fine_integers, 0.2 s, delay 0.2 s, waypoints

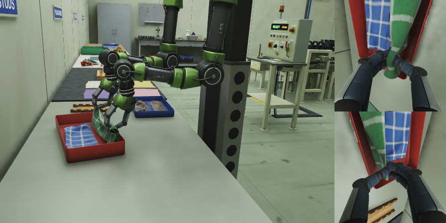R 496 -136 930, 54 0 -84, 84 0 54, 0, tips 0 -9 143, 12 1 145, -12 2 145. L 500 125 915, 51 0 -86, -86 0 -51, 0, tips 0 10 145, 12 -4 147, -12 -7 147. Base. Camera 778 1209 1316, -42 -86 -29, -90 43 4
49612,-13588,93033,18972,18969,5521,0,0,-885,14279,1151,103,14504,-1152,176,14512,50007,12481,91504,-19152,19214,-5330,0,0,1037,14504,1152,-443,14731,-1151,-673,14747,0,0,0

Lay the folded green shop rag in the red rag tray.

52294,-13621,91556,19113,19089,5379,0,0,849,13373,1151,-1271,13766,-1151,-1244,13750,51537,12438,90056,-19221,19308,-5144,0,0,-1148,13424,1151,1371,13766,-1152,1191,13808,10,-58,1
